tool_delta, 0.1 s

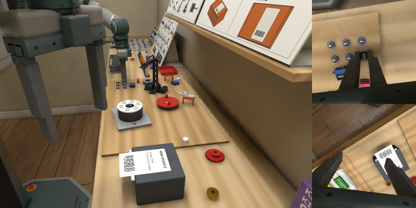R -132 187 306, 0 100 0, 51 0 86, 97. L -163 409 1021, 1 100 0, -17 0 99, 17. Camera 433, 0 47 88, 100 0 0

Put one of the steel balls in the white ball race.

R500500500 L501500502500500500491
